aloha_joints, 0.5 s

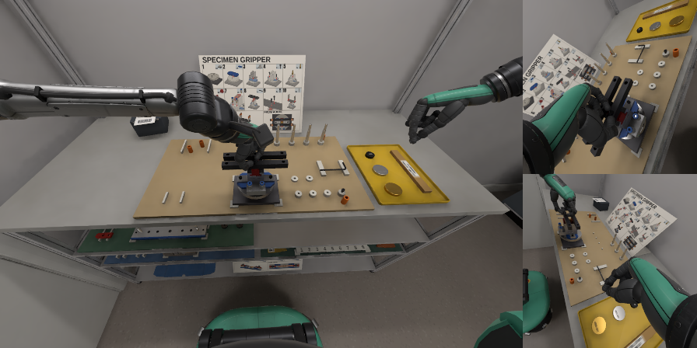R joints 125 79 -113 80 133 -79 -40, 475 -398 204, -24 24 -94, 71 70 0, 0, tips 10 47 123, 22 47 123, 6 44 68, -10 41 60, -22 41 54. L joints 114 39 -103 118 71 -55 51, 463 -2 148, 0 0 -100, -80 60 0, 4, tips 18 -33 106, 18 -61 108, 7 -44 72, -10 -40 64, -21 -40 58. Torso joints 230. Base. Head -3 40. Camera 145 -4 460, 67 -4 -74, -5 -100 1
[1.981, 0.685, -1.800, 2.066, 1.234, -0.962, 0.893, 0.04, 0.018, -0.033, 0.106, 0.018, -0.061, 0.108, 0.007, -0.044, 0.072, -0.010, -0.040, 0.064, -0.021, -0.040, 0.058, 2.188, 1.377, -1.977, 1.402, 2.324, -1.382, -0.694, 0.00, 0.010, 0.047, 0.123, 0.022, 0.047, 0.123, 0.006, 0.044, 0.068, -0.010, 0.041, 0.060, -0.022, 0.041, 0.054, 0.230, 0.000, 0.000, 0.000, -0.052, 0.696]

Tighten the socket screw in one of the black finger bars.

[2.025, 0.383, -1.788, 1.996, 1.167, -1.574, 1.908, 0.04, 0.018, -0.033, 0.106, 0.018, -0.061, 0.108, 0.007, -0.044, 0.072, -0.010, -0.040, 0.064, -0.021, -0.039, 0.058, 2.201, 1.380, -1.970, 1.405, 2.320, -1.393, -0.685, 0.00, 0.011, 0.046, 0.123, 0.022, 0.049, 0.123, 0.006, 0.044, 0.067, -0.010, 0.041, 0.060, -0.021, 0.041, 0.054, 0.226, 0.000, 0.000, 0.000, -0.052, 0.695]
